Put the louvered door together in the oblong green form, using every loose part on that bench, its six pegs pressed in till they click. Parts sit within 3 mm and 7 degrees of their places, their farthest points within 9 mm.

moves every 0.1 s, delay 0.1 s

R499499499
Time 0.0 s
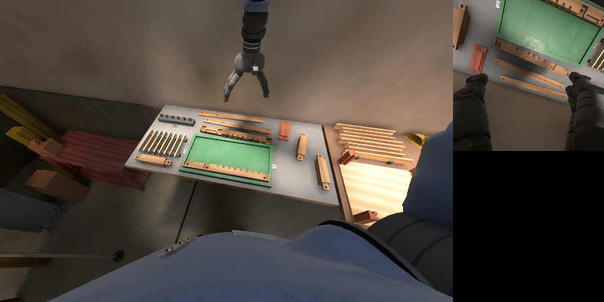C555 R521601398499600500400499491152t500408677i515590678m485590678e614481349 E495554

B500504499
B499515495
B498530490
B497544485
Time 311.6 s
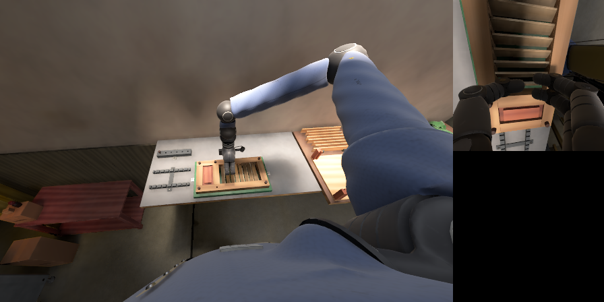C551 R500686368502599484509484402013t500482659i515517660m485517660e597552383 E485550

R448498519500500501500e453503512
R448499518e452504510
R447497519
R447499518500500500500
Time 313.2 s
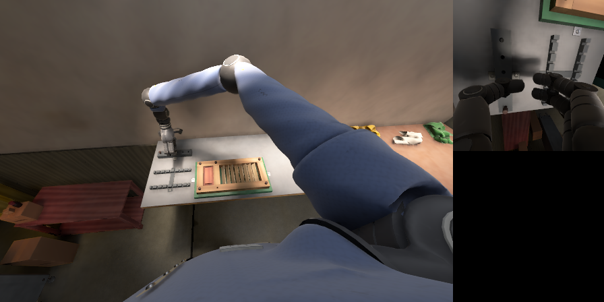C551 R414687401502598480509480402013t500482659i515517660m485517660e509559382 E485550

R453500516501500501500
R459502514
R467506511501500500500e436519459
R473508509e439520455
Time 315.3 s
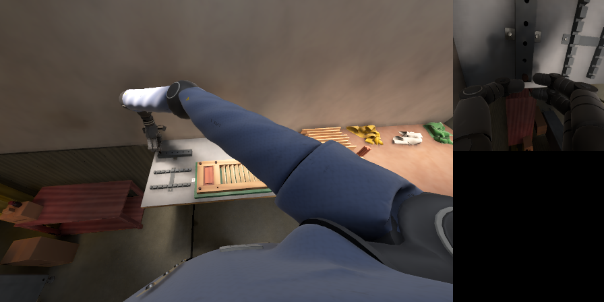C551 R390690411502598480509480402013t500482659i515517660m485517660e468568358 E485550

R502510497e494517494
R502506498e495513495
hold
hold
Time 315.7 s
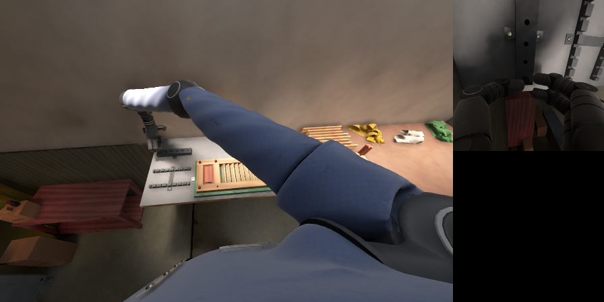C551 R390690411502598480509480402013t500482659i515517660m485517660e469568358 E485550

hold
hold
hold
hold
Re497498498
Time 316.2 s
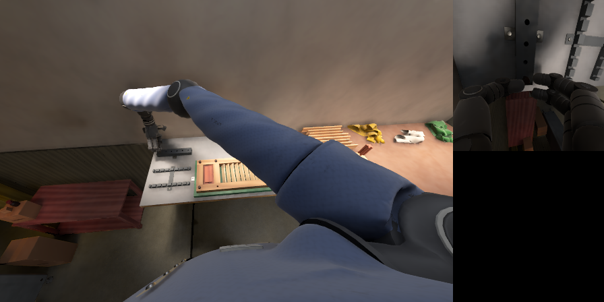C551 R390690411502598480509480402013t500482659i515517660m485517660e469568358 E485550

Re497494500
R502500498
R499505499
R497510499
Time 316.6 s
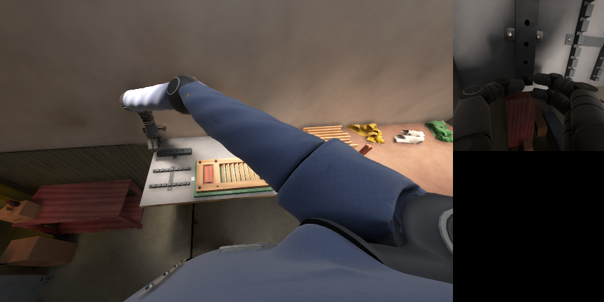C551 R390690411502598480509480402013t500482659i515517660m485517660e469565359 E485550

R498511498
R500510498500500500500e492514489
R502510498e493512492
R503507498
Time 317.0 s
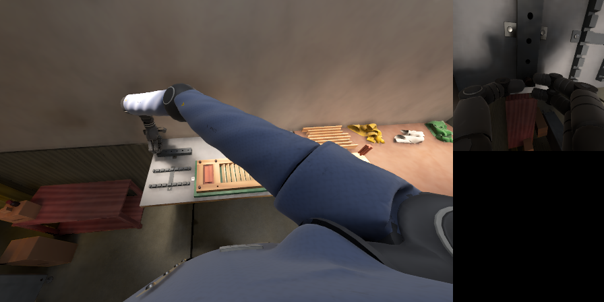C551 R389695411502598480509480403013t500482659i515517660m485517660e466570355 E485550

R503503498
hold
hold
hold
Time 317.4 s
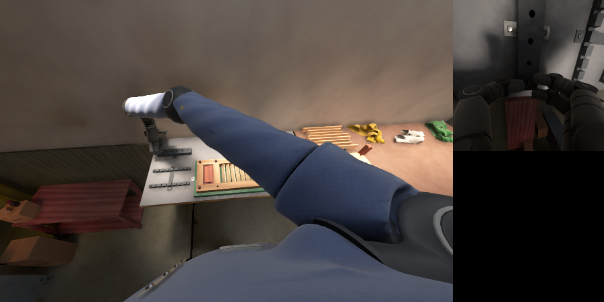C551 R389697411502598480509480403013t500482659i515517660m485517660e465571355 E485550

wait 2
R501499498
hold
R502499498
hold
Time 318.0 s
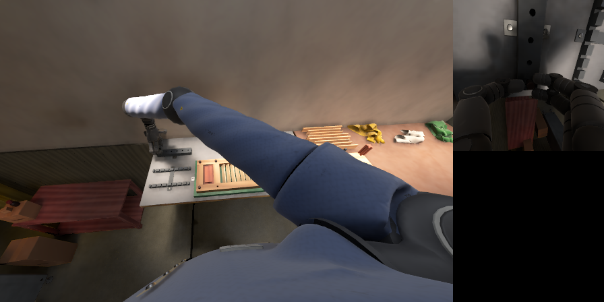C551 R389697412502598480509480403013t500482659i515517660m485517660e465571354 E485550

hold
Rt500504500i500497500m500497500
Rt500505500i500495500m500495500
Rt500505500i500495500m500495500
Rt500504500i500495500m500495500
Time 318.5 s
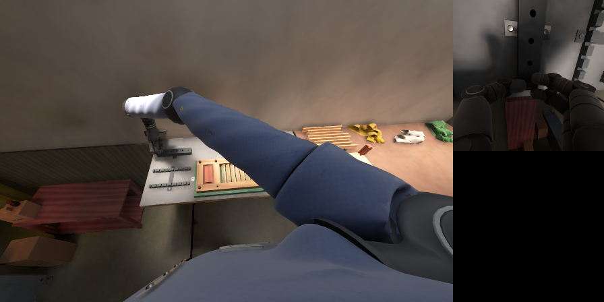C551 R389697412502598480509480403006t500485659i515513660m485514660e465571355 E485550

Rt500498500i500495500m500500499
Rt500499499i500498499m500499499
Rt500502499m500498499
Rt500505498m500497499
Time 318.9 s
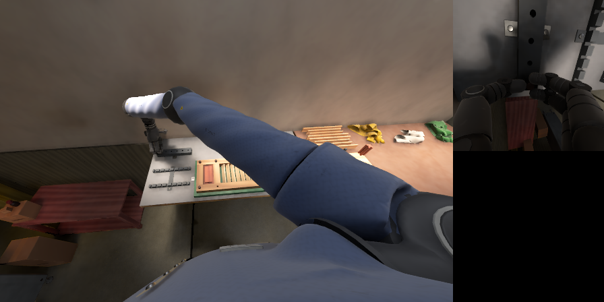C551 R389697412502598480509480403004t500485659i515510660m485513660e465571355 E485550

Rm500497499
R502492497i500498499
R502484497m500496499
R503478497
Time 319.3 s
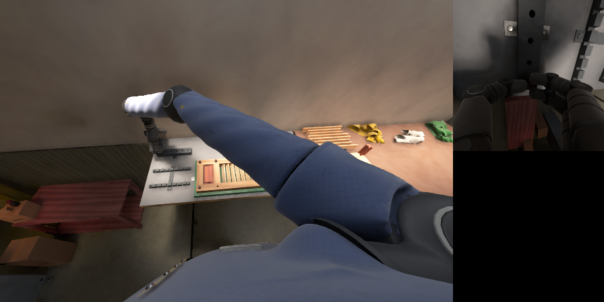C551 R389696412502598480509480402002t500487658i515511660m485512660e465571355 E485550

R507478495
R517479489
R527483483t500504498i500497499m500496498
R536487477
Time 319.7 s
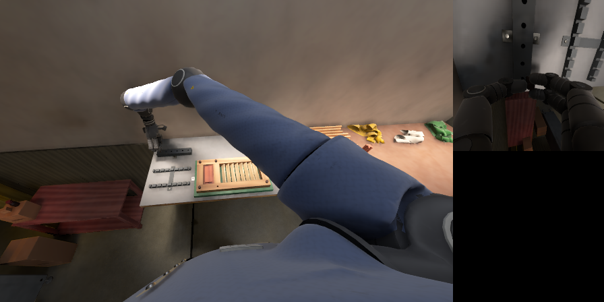C551 R393687409502598481509481402002t500487658i515510660m485512660e473561363 E485550

R542492472t500505498m500495498
R547496469
R548497467e555488525
R548498466i500497498
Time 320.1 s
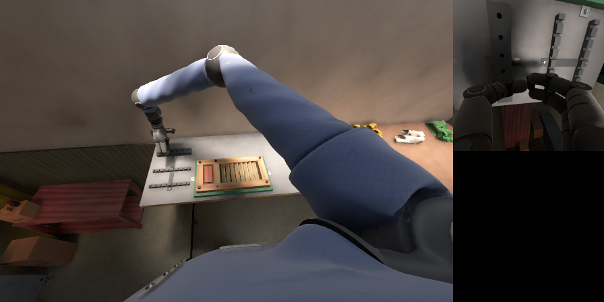C551 R409685398501598481509481402001t500487659i515510660m485511660e498551377 E485550

R547498466
R546499468
R547499468
R547498467
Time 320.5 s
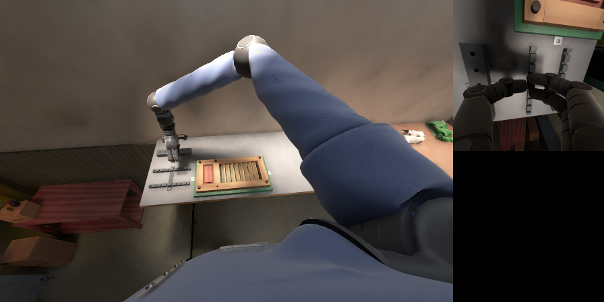C551 R428684384500598481509481402001t500487659i515510660m485511660e521547385 E485550

R547498467499500499500e542497507
R547499467e540497505
R547499467e541499504
R547499467e542500503
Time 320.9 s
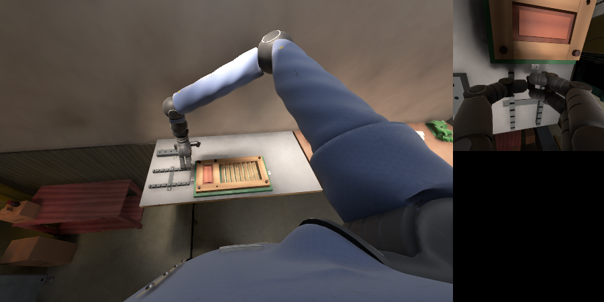C551 R448683371501598480509480402001t500487659i515510660m485511660e539544389 E485550

R546497468e540500501
R546498468e539499500
R546498468
R545498468
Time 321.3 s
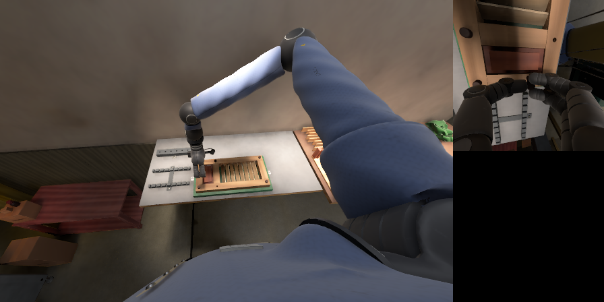C551 R467682358500598480508480402001t500487659i515510660m485511660e557544389 E485550

R544499469
R535501475
R522506483
R511507491
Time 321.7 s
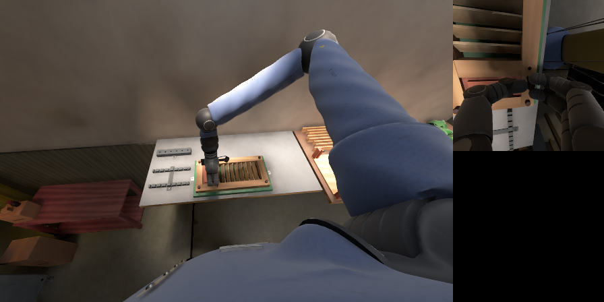C551 R483683347500598480508480402001t500487659i515510660m485511660e572544389 E485550

R503503496
hold
hold
hold
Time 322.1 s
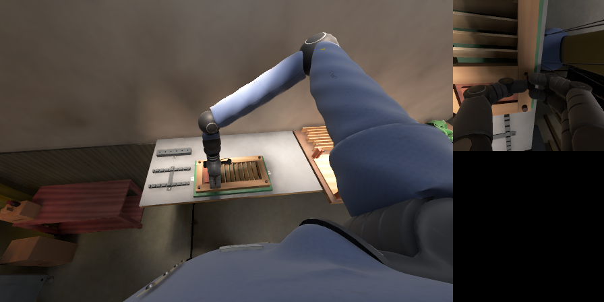C551 R485684345501598479508479403001t500487659i515510660m485511660e574546388 E485550

hold
hold
R498499500
R497500500e498499500
hold
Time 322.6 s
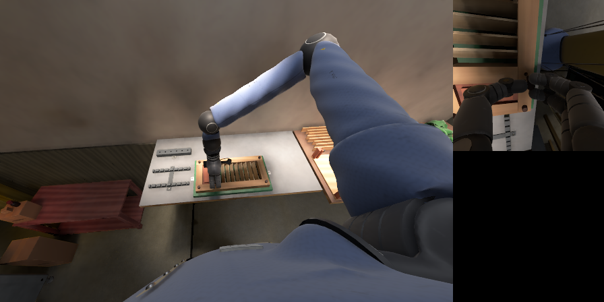C551 R485684346501598479508479403001t500487659i515510660m485511660e574546388 E485550

hold
hold
R501499498501500500500t500505497i500498499m500495497
R502500498503500500500
